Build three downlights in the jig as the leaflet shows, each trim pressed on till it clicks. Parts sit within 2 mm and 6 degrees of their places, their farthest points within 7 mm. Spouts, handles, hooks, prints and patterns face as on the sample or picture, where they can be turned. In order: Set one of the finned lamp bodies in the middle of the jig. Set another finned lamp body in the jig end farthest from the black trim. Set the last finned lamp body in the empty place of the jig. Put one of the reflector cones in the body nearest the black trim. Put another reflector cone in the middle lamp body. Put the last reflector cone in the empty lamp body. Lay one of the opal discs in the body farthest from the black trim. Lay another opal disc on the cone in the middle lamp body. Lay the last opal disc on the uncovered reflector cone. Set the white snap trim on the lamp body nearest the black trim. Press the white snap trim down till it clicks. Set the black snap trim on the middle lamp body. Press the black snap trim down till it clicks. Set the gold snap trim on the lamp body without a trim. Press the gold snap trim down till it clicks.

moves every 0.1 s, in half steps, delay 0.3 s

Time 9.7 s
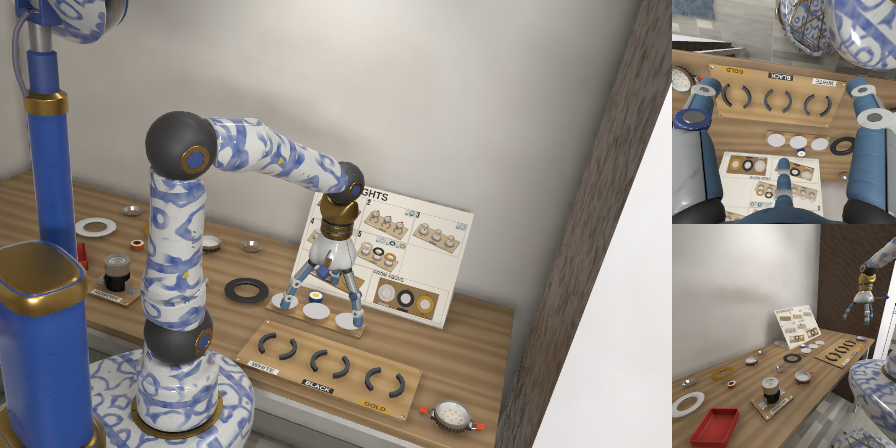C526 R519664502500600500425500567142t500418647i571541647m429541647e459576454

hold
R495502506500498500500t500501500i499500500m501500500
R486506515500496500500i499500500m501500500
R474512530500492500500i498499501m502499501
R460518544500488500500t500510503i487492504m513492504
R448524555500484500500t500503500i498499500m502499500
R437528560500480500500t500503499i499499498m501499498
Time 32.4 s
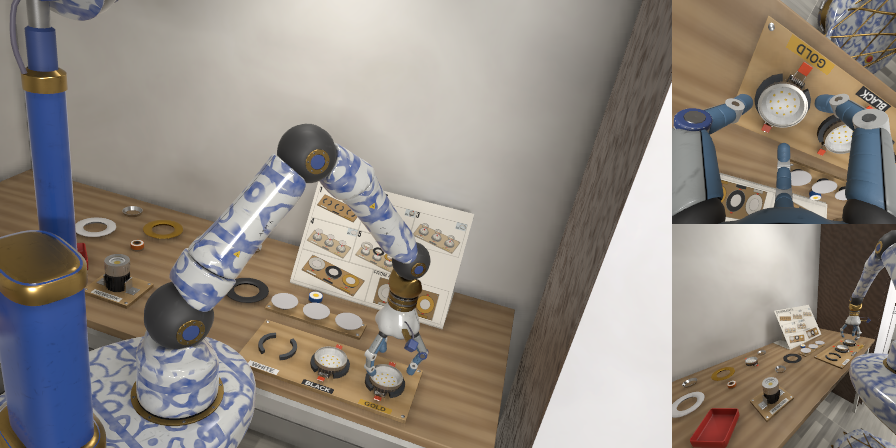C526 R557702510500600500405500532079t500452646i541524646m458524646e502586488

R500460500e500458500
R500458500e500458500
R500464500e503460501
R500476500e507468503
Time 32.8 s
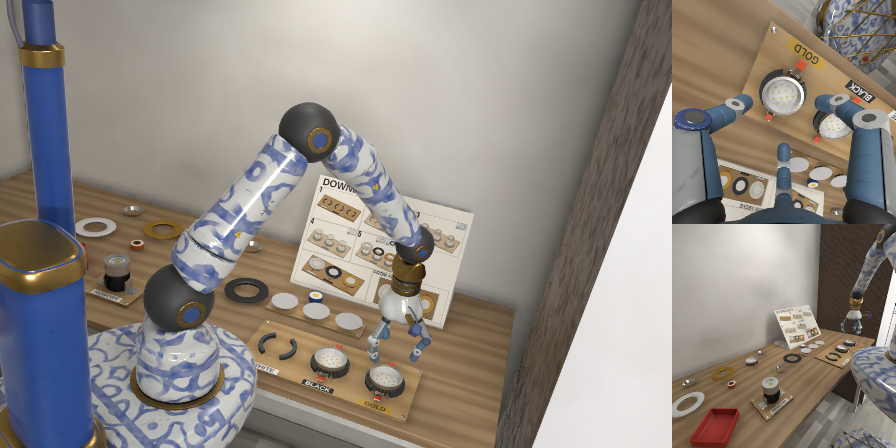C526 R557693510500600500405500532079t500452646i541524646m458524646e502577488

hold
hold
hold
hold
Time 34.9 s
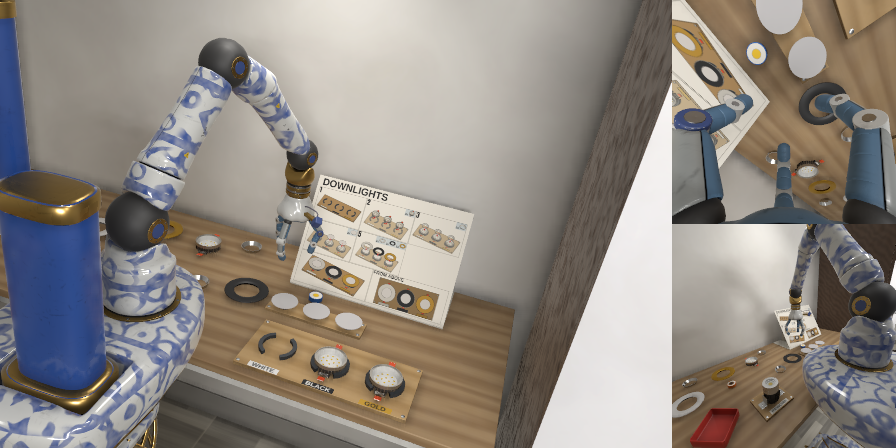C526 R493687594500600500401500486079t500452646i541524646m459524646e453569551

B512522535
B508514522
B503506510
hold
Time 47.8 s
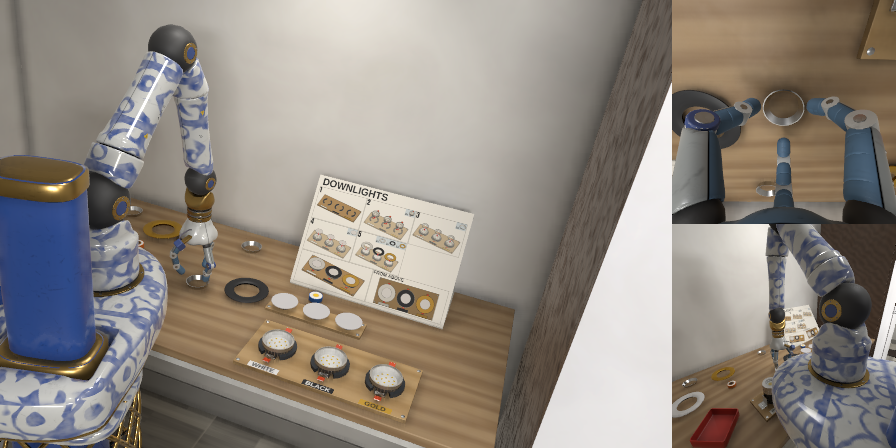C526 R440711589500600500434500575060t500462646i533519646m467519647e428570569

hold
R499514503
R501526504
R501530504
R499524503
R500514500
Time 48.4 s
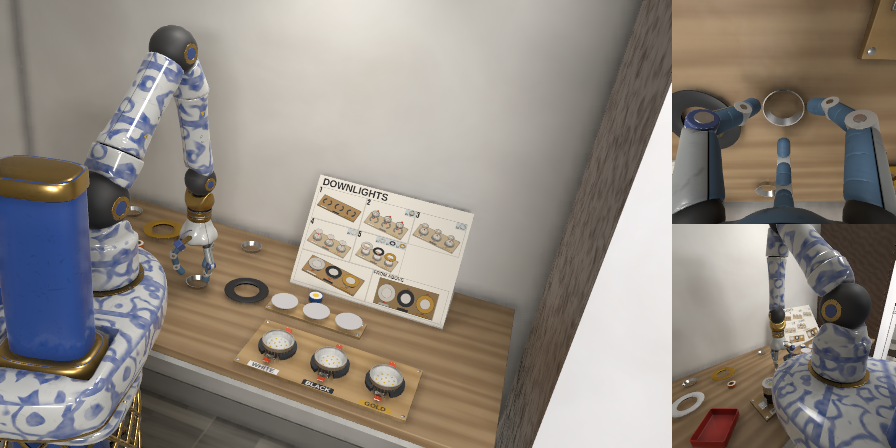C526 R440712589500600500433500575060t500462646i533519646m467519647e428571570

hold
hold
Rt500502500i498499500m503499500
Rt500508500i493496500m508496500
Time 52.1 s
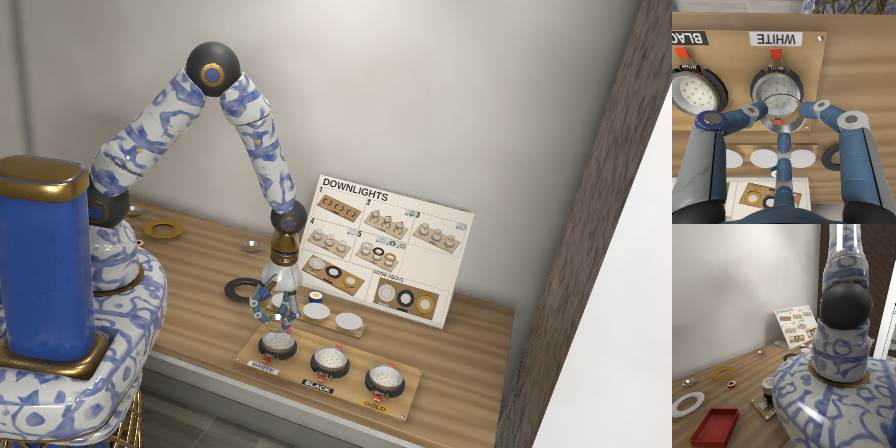C526 R497701532499600500434500575041t500471646i525514646m476514646e455568529

R498506501
hold
hold
hold
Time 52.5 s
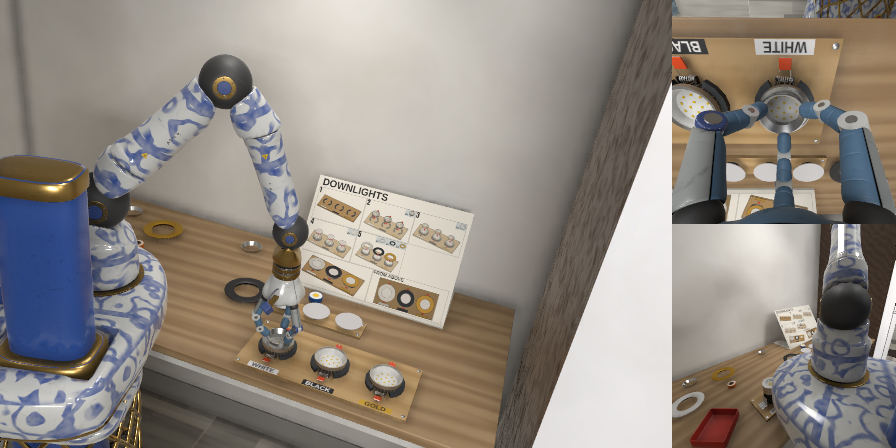C526 R498707530500600500434500575041t500471646i525514646m476514646e461572528

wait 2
R498504504
R496510508
R497514507
R499512503
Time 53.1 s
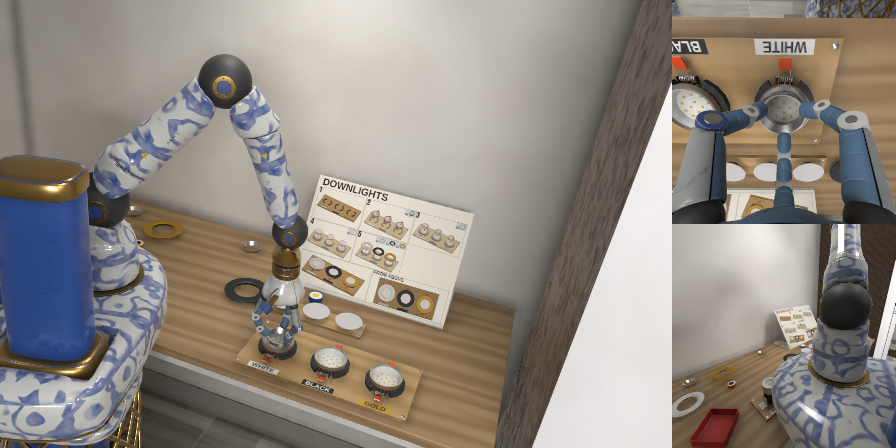C526 R498707530500600500434500575041t500471646i525514646m476514646e461572528

hold
R500502500
Rt500503498i495498498m504497498
Rt500497500i502501500m497501500
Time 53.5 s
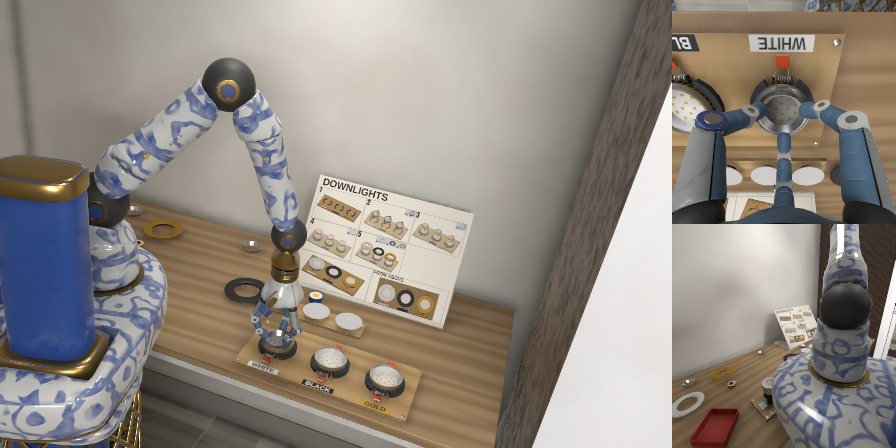C526 R498710532500600500434500575041t500471646i525514646m476514646e463574529

Rt500493501i506504501m492504501
Rt500493501i508505501m491505501
Ri506504501m494504501
hold
hold
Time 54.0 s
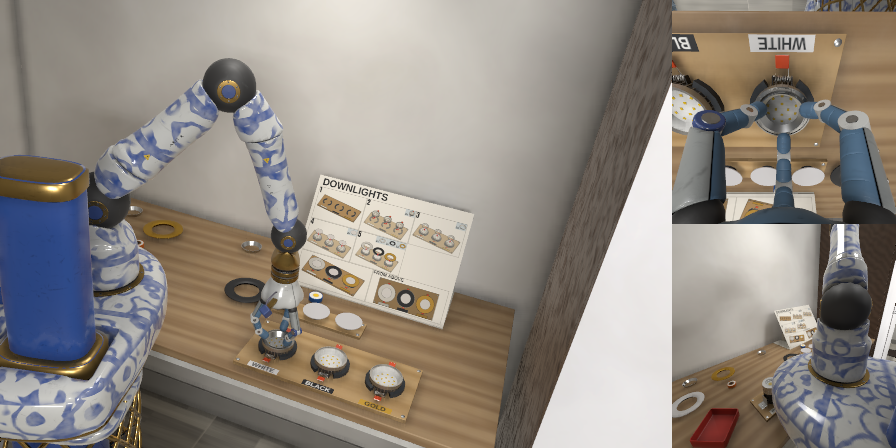C526 R498710532500600500434500575045t500468646i526515646m474515646e463574529

hold
hold
R498486501
R498470501
R491454508e462470509
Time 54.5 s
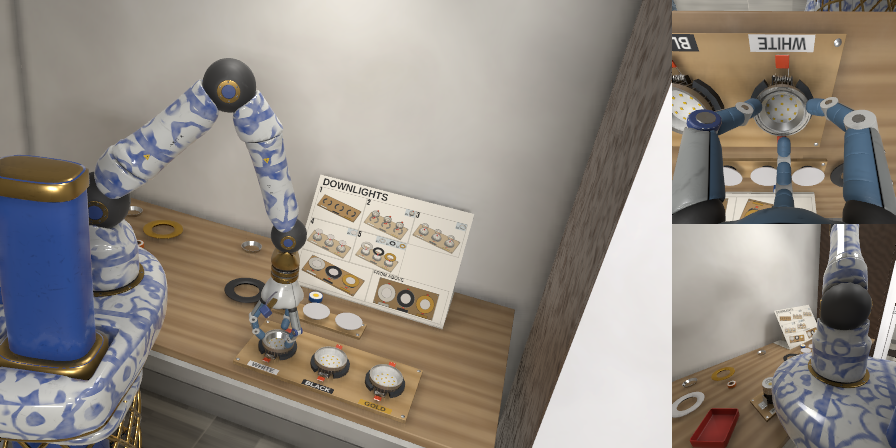C526 R498710532500600500434500575058t500463647i532519646m468518647e463574529

R482444520e449462514
R465450541e444462521
R447464561
R436482576
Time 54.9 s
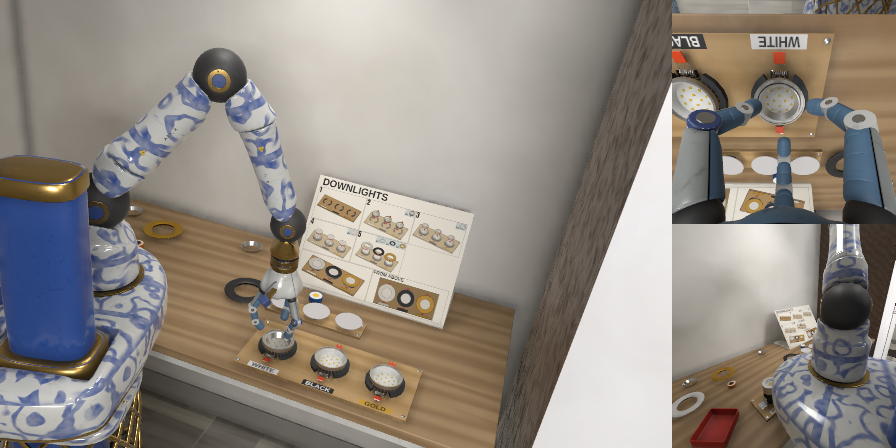C526 R497702533500600500434500575058t500463647i532519646m468518647e458570530

R429494580
R427498582
R427500582
R427500584
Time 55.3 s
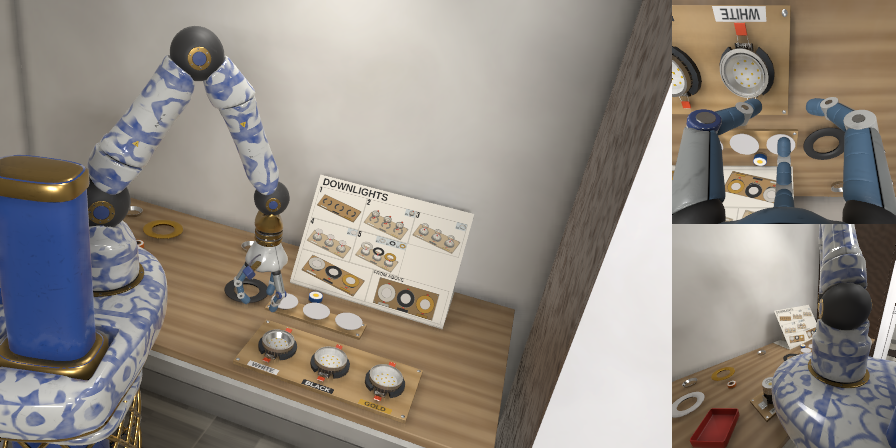C526 R485696547500600499434501575058t500463647i532519646m468518647e447563536

R430500582
R429500580
R429500580
R429500583
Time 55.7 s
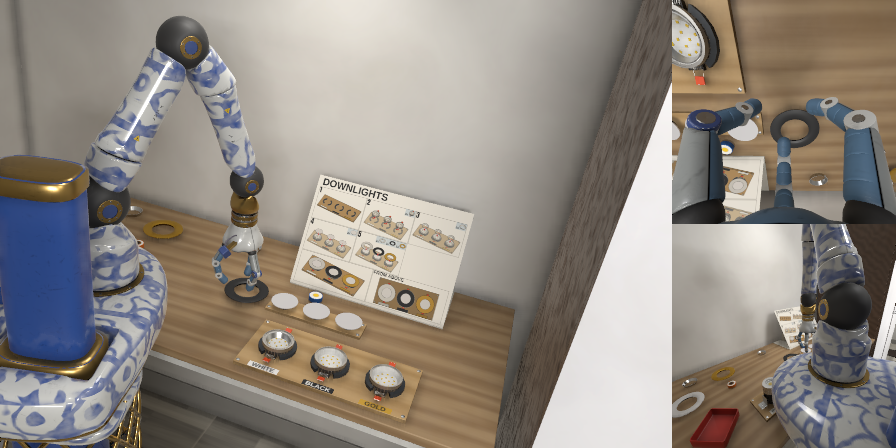C526 R471696562501600499434501575058t500463647i532519646m468518647e438561545

R429500583
R429500583
R430498582
R430500582
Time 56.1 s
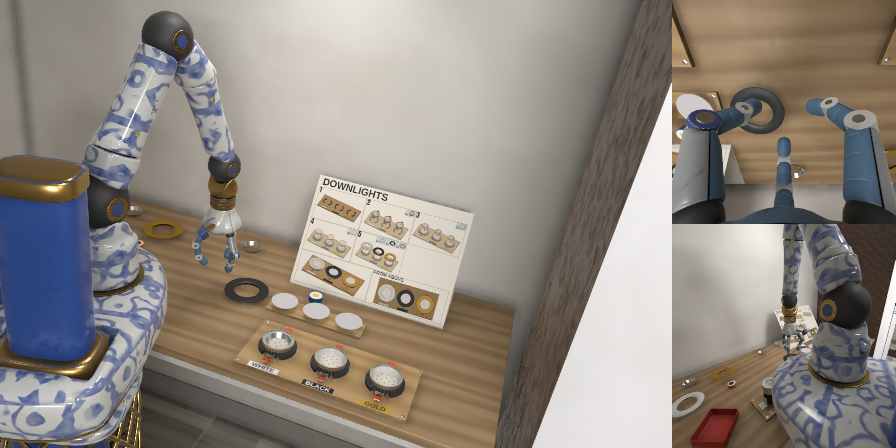C526 R453696582500600499434501575058t500463647i532519646m468518647e429561554

R429500583
R429500583
R429500583t500499500m499500500
R429500583
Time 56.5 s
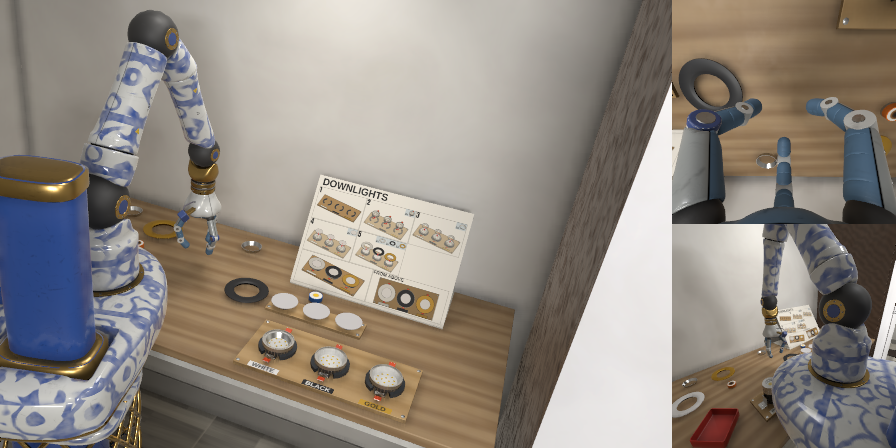C526 R438696600500600499434501575058t500463647i532519646m468518647e420563562

R429500583
R429500583
R430502582
R429502583e456534535
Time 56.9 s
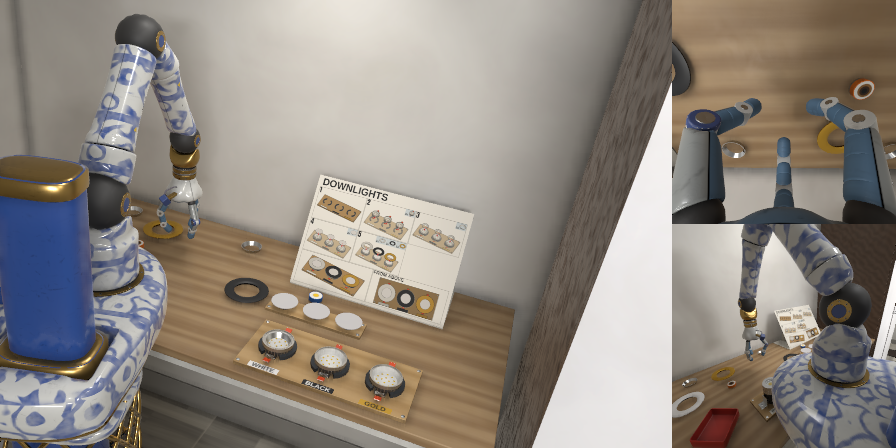C526 R424696615500600499434501575058t500463647i532519646m468518647e411567570

R429500583e456536535
R429500583
R429500583
R429502583
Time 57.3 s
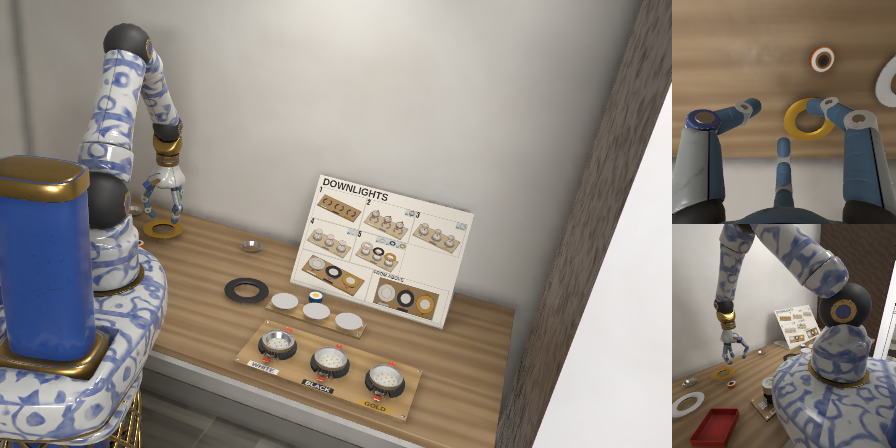C526 R407696635500600499434501575059t500462647i532519646m468518647e402574578

R429502583
R429502583
R430504582i501500500m499501500
R435516579
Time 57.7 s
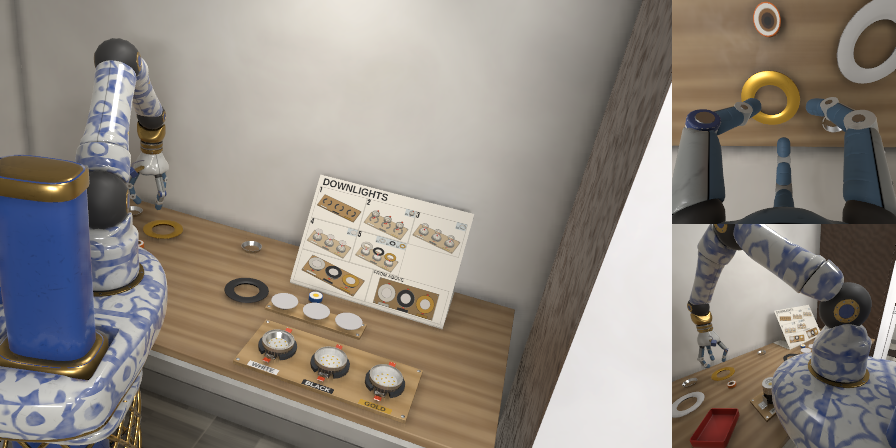C526 R391696653501600499434501575059t500462647i532519646m468518647e394585587

R442534571
R459552550
R476562529
R492550513
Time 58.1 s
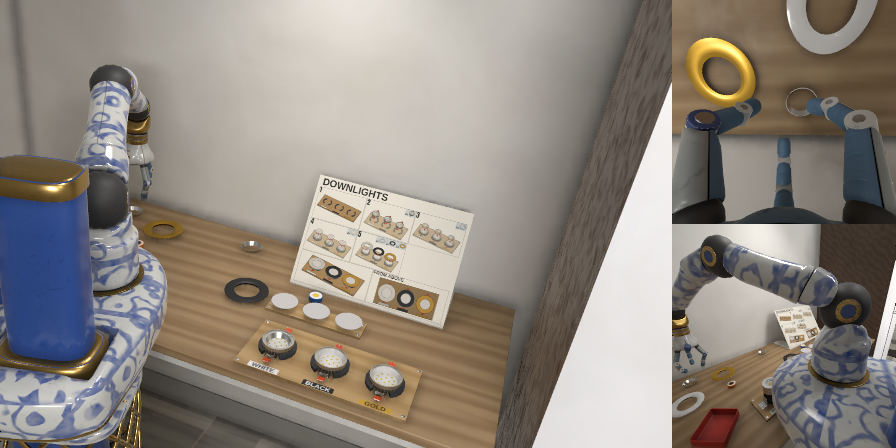C526 R376698670501600499434502575060t500462647i533519646m467519647e388601595

R501534504
R501516502
hold
hold
